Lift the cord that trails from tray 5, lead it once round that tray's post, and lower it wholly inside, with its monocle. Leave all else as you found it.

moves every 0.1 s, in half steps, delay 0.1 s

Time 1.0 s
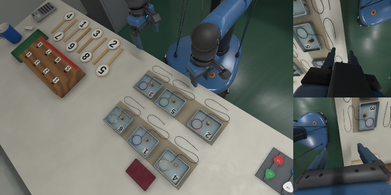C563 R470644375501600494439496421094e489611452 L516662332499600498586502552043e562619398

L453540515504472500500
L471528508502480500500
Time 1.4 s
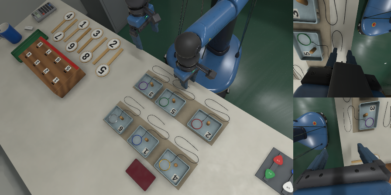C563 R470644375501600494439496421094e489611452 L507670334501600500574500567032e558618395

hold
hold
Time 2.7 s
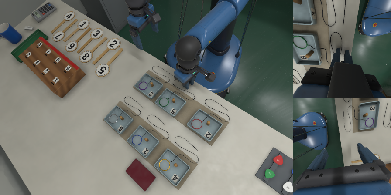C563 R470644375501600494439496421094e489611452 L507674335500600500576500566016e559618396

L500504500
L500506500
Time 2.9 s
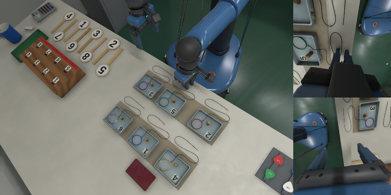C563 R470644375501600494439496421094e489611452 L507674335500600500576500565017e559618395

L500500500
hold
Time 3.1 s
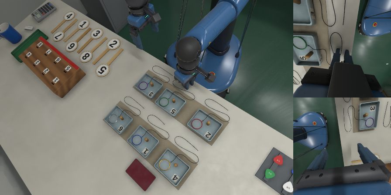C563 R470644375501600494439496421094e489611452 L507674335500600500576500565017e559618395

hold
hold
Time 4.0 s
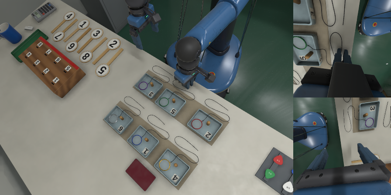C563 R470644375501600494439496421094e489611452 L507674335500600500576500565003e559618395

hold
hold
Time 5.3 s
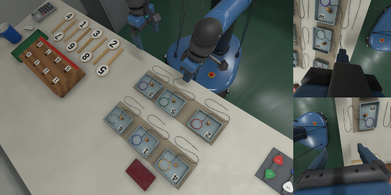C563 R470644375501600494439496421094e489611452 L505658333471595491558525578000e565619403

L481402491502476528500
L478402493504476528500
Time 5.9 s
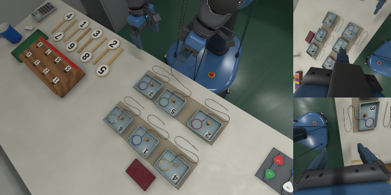C563 R470644375501600494439496421094e489611452 L498628331448584483527535590000e564619400

L457412481512478525500
L449418479515478523500
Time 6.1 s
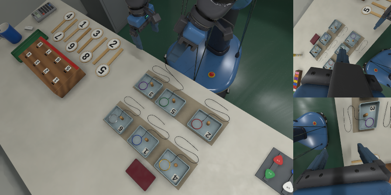C563 R470644375501600494439496421094e489611452 L493615328440578481513532594000e561619395

L439430476515478519500
L435444476515478519500
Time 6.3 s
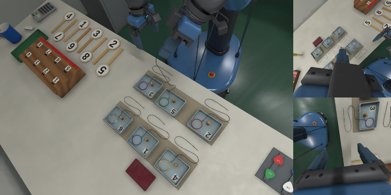C563 R470644375501600494439496421094e489611452 L487606326435574480502527596000e557617389

L441462476517478517500
L451480479519480515500
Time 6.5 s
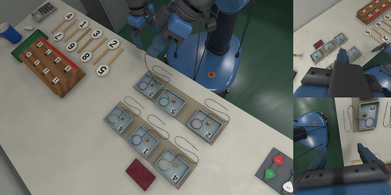C563 R470644375501600494439496421094e489611452 L479601323432570479492521597000e553616384

L465490486515484511500
L478496493510490507500
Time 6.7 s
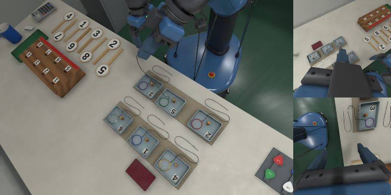C563 R470644375501600494439496421094e489611452 L474599321430568479484514598000e550614381

hold
L498498500500498502500
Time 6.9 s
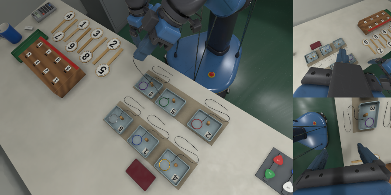C563 R470644375501600494439496421094e489611452 L472599320429568479481510598000e548614380

hold
L500500500500500500500
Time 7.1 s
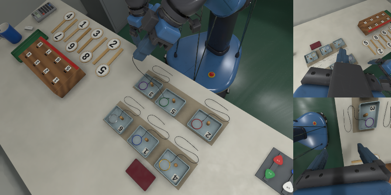C563 R470644375501600494439496421094e489611452 L472599320429567478480510597000e548614380

hold
hold
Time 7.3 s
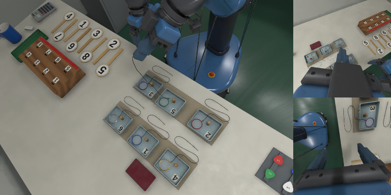C563 R470644375501600494439496421094e489611452 L472599320429567478480510597000e548614380

hold
hold
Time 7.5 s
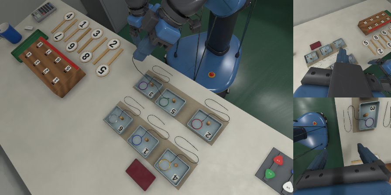C563 R470644375501600494439496421094e489611452 L472599320429567478480510597000e548614380

hold
hold
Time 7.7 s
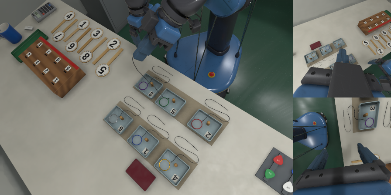C563 R470644375501600494439496421094e489611452 L472599320429567478480510597000e548614380

hold
hold
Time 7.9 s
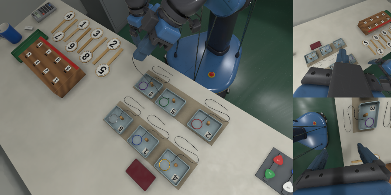C563 R470644375501600494439496421094e489611452 L472599320429567478480510597000e548614380

hold
hold
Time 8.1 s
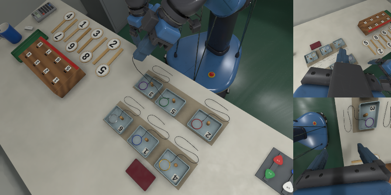C563 R470644375501600494439496421094e489611452 L472599320429567478480510597000e548614380

hold
L500500494
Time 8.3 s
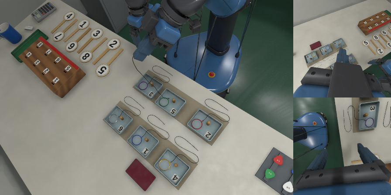C563 R470644375501600494439496421094e489611452 L472599320429567478480510597000e548614380

L499500484502498502500
L498500470506496504500
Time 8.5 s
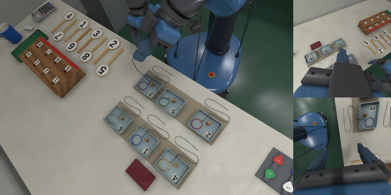C563 R470644375501600494439496421094e489611452 L472599319429567478480510597000e548614380

L497502456506494506500
L500504438507492509500
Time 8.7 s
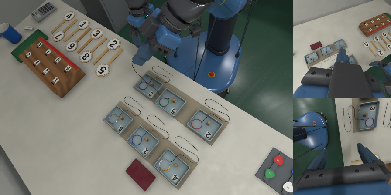C563 R470644375501600494439496421094e489611452 L472599315428566479478507597000e548613378

L505504426509490509500
L521504429512488507500
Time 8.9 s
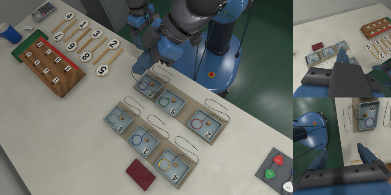C563 R470644375501600494439496421094e489611452 L472600307427565478475503597000e548612375

L540504438512488507500
L559502462512488503500
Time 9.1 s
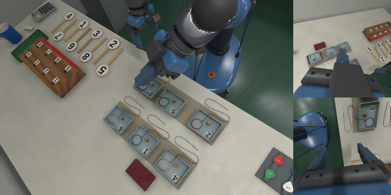C563 R470644375501600494439496421094e489611452 L475601300426564478470498595000e548611370

L573502489514488499500
L577506511514488497500
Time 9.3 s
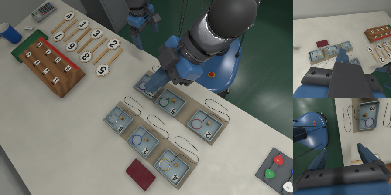C563 R470644375501600494439496421094e489611452 L482601296427564478466493594000e550610368

L574508527514488497500
L566510540514488495500
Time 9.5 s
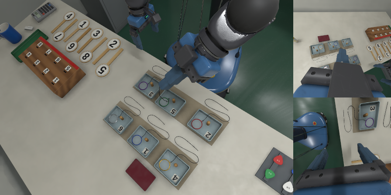C563 R470644375501600494439496421094e489611452 L491602298428566478461488592000e553611370

L557512552514490493500
L550514559514490493500
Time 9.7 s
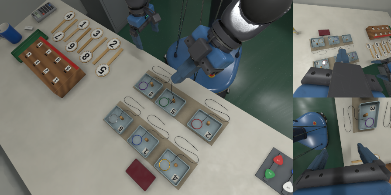C563 R470644375501600494439496421094e489611452 L498603303430569479457484589000e556613373

L544516565514488495500
L537518571514488495500
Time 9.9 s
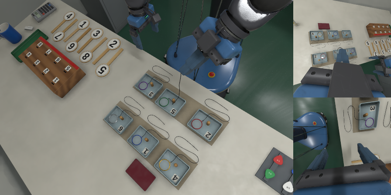C563 R470644375501600494439496421094e489611452 L503605310433571480453480586000e559615378

L529520574514488495500
L515526573514488495500
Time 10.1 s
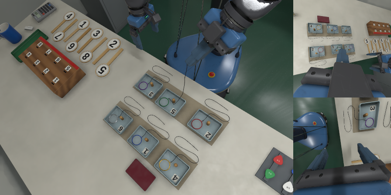C563 R470644375501600494439496421094e489611452 L507607318435573480448477582000e561617384

L499532572514488495500
L478536563512488499500
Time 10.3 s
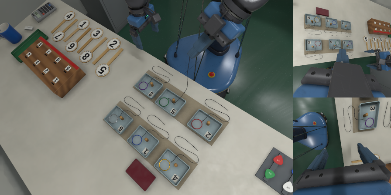C563 R470644375501600494439496421094e489611452 L508610326437576481444473578000e563618392

L459538549512488503500
L442534524512488507500
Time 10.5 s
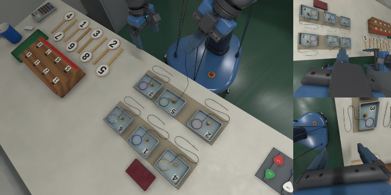C563 R470644375501600494439496421094e489611452 L505614332438576481440470574000e564619399

L432530500509486509500
L429524477509486511500
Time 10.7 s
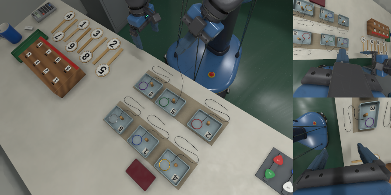C563 R470644375501600494439496421094e489611452 L498618334437576481437465570000e565619403

L432516462507488512500
L439506452507490512500
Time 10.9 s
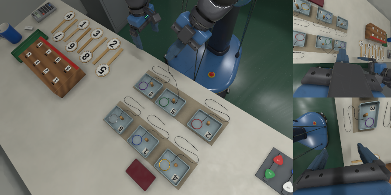C563 R470644375501600494439496421094e489611452 L490620331435574481435460565000e564619401

L446500444505492512500
L460498433501496510500
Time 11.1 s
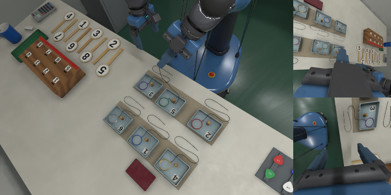C563 R470644375501600494439496421094e489611452 L484621325433571480435456562000e562619397

L481504429499498508500
L507526450500498502500
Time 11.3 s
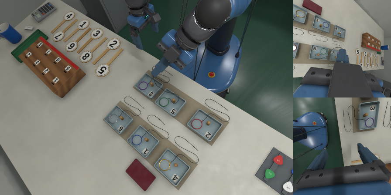C563 R470644375501600494439496421094e489611452 L480621318431569480436453561000e558618391

L527550480500500496500
L536564502501500490500
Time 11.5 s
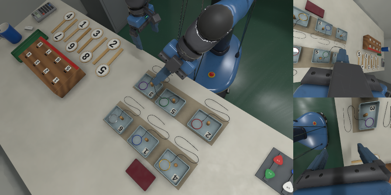C563 R470644375501600494439496421094e489611452 L481626313431569480435453560000e557617389

L535568514503500488500
L533572516503500488500
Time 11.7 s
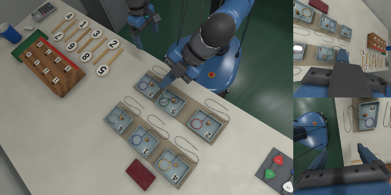C563 R470644375501600494439496421094e489611452 L485633314434572480434455560000e559618391

L531572514503500488500
L529572510503500488500
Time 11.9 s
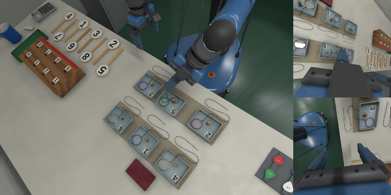C563 R470644375501600494439496421094e489611452 L489641316437575481432457560000e561618394

L530572506503500490500
L524570494503500492500
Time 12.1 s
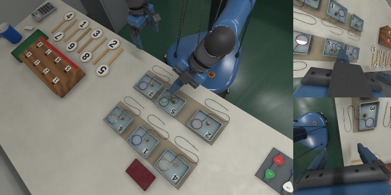C563 R470644375501600494439496421094e489611452 L492649317440578482430460559000e562619397

L513566485503500492500
L491550481500500494500
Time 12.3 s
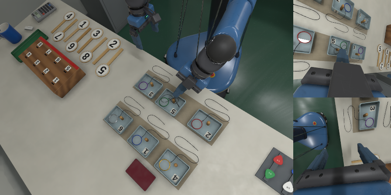C563 R470644375501600494439496421094e489611452 L495657316442580483429461559000e563619398

L473532482500498496500
L464520492
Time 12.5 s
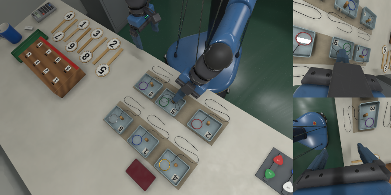C563 R470644375501600494439496421094e489611452 L493662314444581483428462559000e562619396

L462514504500500498500
L467512514
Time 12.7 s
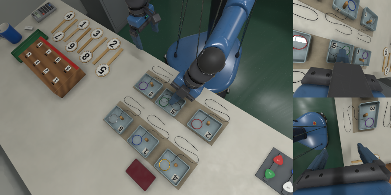C563 R470644375501600494439496421094e489611452 L489665313445582483428463558000e560618393

L473512514500500498500
L483514513
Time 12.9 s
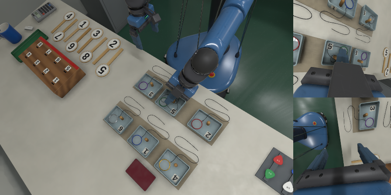C563 R470644375501600494439496421094e489611452 L485666315445582484428463558000e559618393

L489514509
L496512506
